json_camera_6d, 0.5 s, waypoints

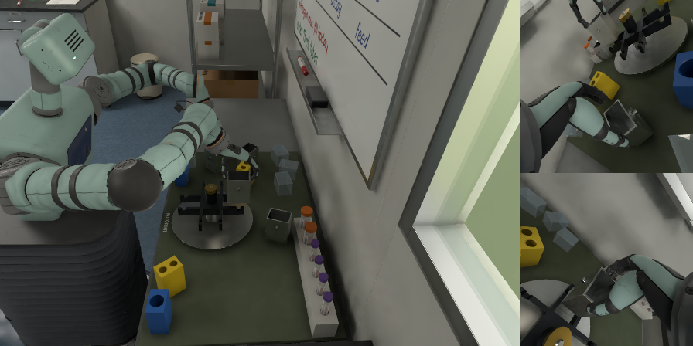R -59 8 991, -4 79 61, 100 -1 8, 59, tips 13 4 104, 18 76 106, 3 76 105. L -158 -102 1239, -4 79 61, -75 -42 51, 75, tips 13 4 104, 18 -83 105, 3 -84 106. Base. Camera 801, 4 -79 -61
{"right": {"position": [-0.059, 0.008, 0.991], "rotation": [-0.068, -0.610, 0.790, 0.997, -0.012, 0.077], "gripper": 0.059, "thumb": [0.013, 0.004, 0.104], "index": [0.018, 0.076, 0.106], "middle": [0.003, 0.076, 0.105]}, "left": {"position": [-0.158, -0.102, 1.239], "rotation": [-0.661, 0.434, -0.612, -0.749, -0.424, 0.508], "gripper": 0.075, "thumb": [0.013, 0.004, 0.104], "index": [0.018, -0.083, 0.105], "middle": [0.003, -0.084, 0.106]}, "base": [0.000, 0.000, 0.000]}

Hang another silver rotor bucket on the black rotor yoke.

{"right": {"position": [-0.060, 0.011, 0.993], "rotation": [-0.083, -0.609, 0.789, 0.996, -0.020, 0.090], "gripper": 0.044, "thumb": [0.014, 0.025, 0.103], "index": [0.017, 0.063, 0.105], "middle": [0.003, 0.068, 0.104]}, "left": {"position": [-0.158, -0.083, 1.254], "rotation": [-0.666, 0.438, -0.604, -0.745, -0.428, 0.511], "gripper": 0.057, "thumb": [0.013, -0.004, 0.104], "index": [0.018, -0.073, 0.105], "middle": [0.003, -0.075, 0.106]}, "base": [0.000, 0.000, 0.000]}
